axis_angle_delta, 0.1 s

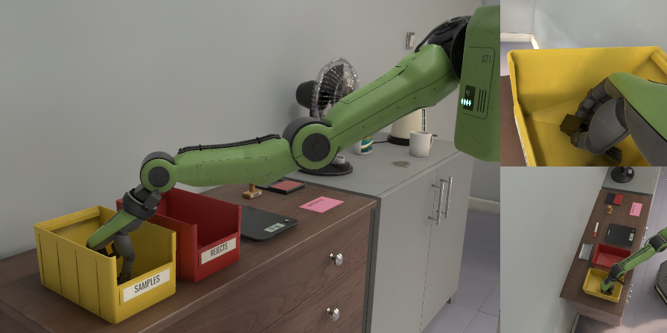R 731 -102 32, -9 13 -99, 99 -8 -10, 16, tips 17 31 124, 24 63 125, 7 62 125, -10 43 56. Camera 589 785 484, -12 -96 -25, -99 12 1

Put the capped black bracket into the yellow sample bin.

position: 0.0 0.0 -0.5; gripper: 0.2; thumb: 0.2 2.3 -0.8; index: -0.3 -1.1 -0.3; middle: -0.1 -1.2 -0.6; ring: 0.0 -0.1 0.0
